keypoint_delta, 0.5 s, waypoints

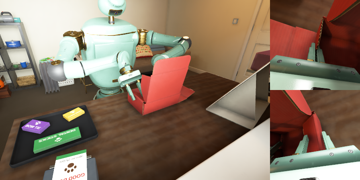R 15 338 607, 41 77 -49, -87 16 -47, 44. L 203 383 693, 31 79 -53, -87 0 -50, 3. Base. Camera 404, 0 45 89, 100 0 0

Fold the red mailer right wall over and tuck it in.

R517529481429536502481515530 L500508500505498501497498496 B500500500
